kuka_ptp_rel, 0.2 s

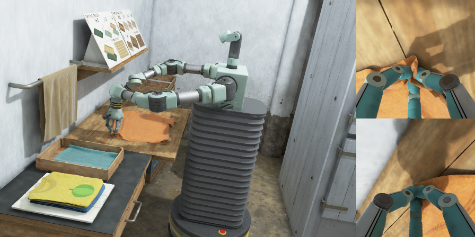R joints 89 11 -110 61 -128 57 43, 743 -61 860, 58 6 -81, -81 -11 -58, 0, tips 0 -5 147, 5 4 148, -10 6 147. L joints 78 30 -83 65 -133 101 12, 628 246 825, 5 0 -100, 99 16 5, 3, tips 0 5 147, 10 -7 146, -8 -7 147. Torso joints 329. Base. Camera 106 1920 1593, 9 -93 -35, -98 -14 11

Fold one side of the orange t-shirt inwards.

R: PTP_REL {A1 1.20, A2 0.90, A3 -0.20, A4 2.47, A5 0.28, A6 1.51, A7 0.22}
R: GRIP(37.9)
L: GRIP(33.3)
